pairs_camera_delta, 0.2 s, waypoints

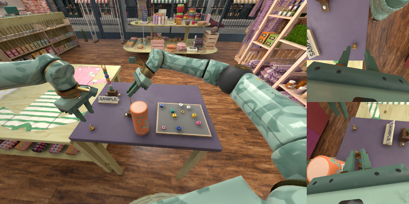R -118 -45 514, -67 68 30, -36 -65 67, 17. L -289 57 453, 0 72 69, -28 67 -69, 38. Base. Camera 1472, 0 -71 -70

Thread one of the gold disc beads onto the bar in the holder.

R: position x=+0 y=+31 z=+30 rotation rx=+0.0 ry=+0.1 rz=+0.1 grip=-4 | L: position x=+0 y=+0 z=+0 | base forward=+0 left=+0 turn_left=+0.0
